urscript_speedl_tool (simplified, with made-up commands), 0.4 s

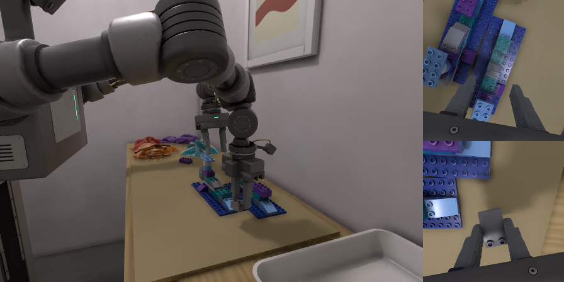R 76 277 559, 0 100 0, 59 0 -81, 30. L 14 186 749, 11 98 -18, -86 0 -50, 49. Base. Camera 361, 0 20 98, 100 1 0

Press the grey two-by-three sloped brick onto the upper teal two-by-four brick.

right: speedl(in_tool([0.032, -0.141, -0.024, -0.01, 0.01, 1.54]), a=5)
right: rq_move(255)
left: speedl(in_tool([-0.239, -0.042, -0.021, 0.05, -0.01, -0.28]), a=5)
left: rq_move(140)
set_base([0.000, 0.000, 0.000])
